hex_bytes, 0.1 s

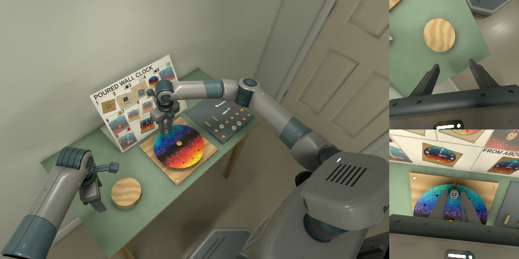R -62 931 660, 0 100 0, 73 0 69, 33. L -260 825 289, 0 100 0, 36 0 -93, 80. Base. Camera 980, 7 81 58, 100 -8 0

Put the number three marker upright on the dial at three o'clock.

7988867A3800800710BDE7FB8018038008008005FF800800800
